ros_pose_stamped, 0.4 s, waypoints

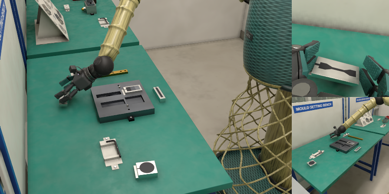R 1014 -45 45, 82 -13 -56, -16 -99 0, 91. Camera 873 1239 852, -15 -82 -56, -98 18 0
pose: {position: {x: 1.0140, y: -0.0447, z: 0.0446}, orientation: {x: 0.882, y: -0.070, z: 0.465, w: 0.036}}
gripper: {position: 0.0911}

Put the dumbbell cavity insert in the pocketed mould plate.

pose: {position: {x: 0.9973, y: -0.0351, z: 0.0895}, orientation: {x: 0.887, y: -0.007, z: 0.461, w: 0.000}}
gripper: {position: 0.0813}
